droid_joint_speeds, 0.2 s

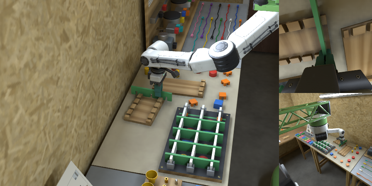R joints -58 69 99 75 -72 -76 -16, 833 134 44, 0 0 -100, -8 -100 0, 8. Torso joints 553. Base. Camera 474 1520 1081, 25 -77 -59, -96 -28 -4

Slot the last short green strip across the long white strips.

[-0.03, 0.08, -0.01, 0.10, -0.06, -0.06, -0.05, 1.00, 0.003, 0.000, 0.000, 0.00]
